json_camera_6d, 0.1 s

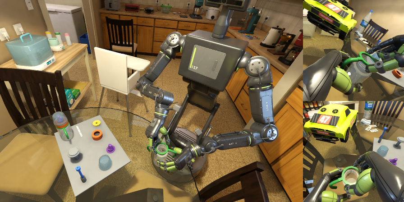R 42 208 648, 31 91 26, -82 40 -42, 36, tips 15 11 124, 15 79 125, 6 45 63, -10 43 56, -22 42 51. L 50 261 688, -87 6 48, 37 -57 74, 54, tips 15 -12 124, 21 -81 125, 4 -81 125, -12 -78 121, -28 -77 109. Base. Camera 693, 8 -77 -64
{"right": {"position": [0.042, 0.208, 0.648], "rotation": [0.486, 0.079, -0.870, -0.816, 0.397, -0.420], "gripper": 0.036, "thumb": [0.015, 0.011, 0.124], "index": [0.015, 0.079, 0.125], "middle": [0.006, 0.045, 0.063], "ring": [-0.010, 0.043, 0.056], "little": [-0.022, 0.042, 0.051]}, "left": {"position": [0.050, 0.261, 0.688], "rotation": [-0.317, -0.822, -0.474, 0.371, -0.567, 0.735], "gripper": 0.054, "thumb": [0.015, -0.012, 0.124], "index": [0.021, -0.081, 0.125], "middle": [0.004, -0.081, 0.125], "ring": [-0.012, -0.078, 0.121], "little": [-0.028, -0.077, 0.109]}, "base": [0.000, 0.000, 0.000]}

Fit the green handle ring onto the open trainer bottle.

{"right": {"position": [0.044, 0.209, 0.651], "rotation": [0.493, 0.079, -0.866, -0.816, 0.387, -0.429], "gripper": 0.021, "thumb": [0.016, 0.025, 0.123], "index": [0.016, 0.066, 0.124], "middle": [0.006, 0.044, 0.063], "ring": [-0.010, 0.043, 0.056], "little": [-0.021, 0.041, 0.052]}, "left": {"position": [0.051, 0.263, 0.690], "rotation": [-0.323, -0.819, -0.474, 0.370, -0.570, 0.734], "gripper": 0.040, "thumb": [0.013, -0.026, 0.123], "index": [0.021, -0.073, 0.124], "middle": [0.004, -0.077, 0.125], "ring": [-0.012, -0.077, 0.121], "little": [-0.027, -0.078, 0.109]}, "base": [0.000, 0.000, 0.000]}
